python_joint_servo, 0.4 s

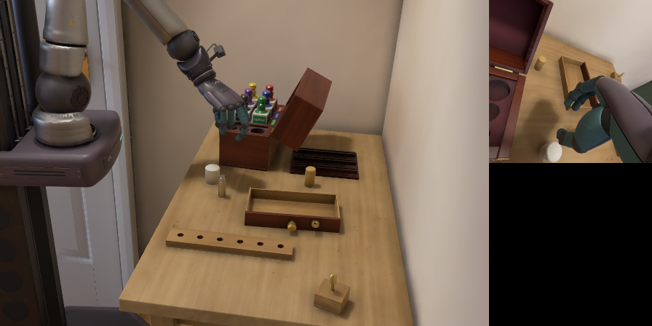R joints -54 12 -26 130 -63 34 118, 426 92 135, 8 0 -100, 81 -58 7, 38, tips 15 21 124, 24 74 125, 6 75 125, -10 40 65, -22 39 59. Torso joints 665. Base. Camera 443 -1122 667, 1 89 -45, 100 0 3
arm.servo_j([-0.944, 0.202, -0.450, 2.272, -1.094, 0.599, 2.057])
arm.gripper.move(0.038)
arm.move_thumb(0.015, 0.021, 0.124)
arm.move_index(0.024, 0.074, 0.125)
arm.move_middle(0.006, 0.075, 0.125)
arm.move_ring(-0.010, 0.040, 0.065)
arm.move_little(-0.022, 0.039, 0.059)
torso.move(0.665)
base.move(0.000, 0.000, 0.000)

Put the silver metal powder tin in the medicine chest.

arm.servo_j([-0.817, 0.301, -0.518, 2.309, -1.007, 0.548, 2.080])
arm.gripper.move(0.043)
arm.move_thumb(0.015, 0.018, 0.124)
arm.move_index(0.024, 0.075, 0.125)
arm.move_middle(0.006, 0.075, 0.126)
arm.move_ring(-0.010, 0.040, 0.066)
arm.move_little(-0.021, 0.039, 0.060)
